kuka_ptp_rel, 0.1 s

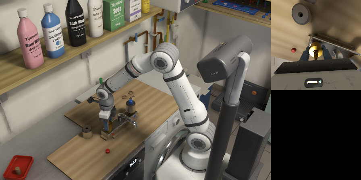R joints -17 23 114 0 43 -9, 509 137 84, 0 -1 -100, 44 -90 0, 41. Torso joints 480. Base. Camera -306 886 1147, 51 -61 -61, -77 -64 0

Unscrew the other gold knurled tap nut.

PTP_REL {A1 0.09, A2 0.02, A3 -0.06, A4 0.23, A5 0.10, A6 -12.03}
GRIP(31.5)
